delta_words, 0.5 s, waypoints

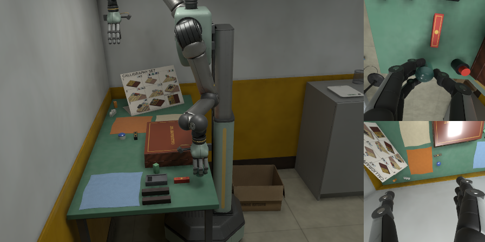R -379 297 1760, 0 100 0, -1 0 -100, 126, tips 0 -75 145, 23 74 147, 0 74 147, -23 74 147. L 49 784 1146, 0 100 0, -7 0 100, 32, tips 0 26 145, 23 -7 146, 0 -24 146, -23 -10 147. Base. Camera 858, -2 42 91, 100 4 0

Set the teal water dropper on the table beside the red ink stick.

R left 1 L down 44 tipaway 0 close 15t500485495i500504499m500509497r500508496 B500500500
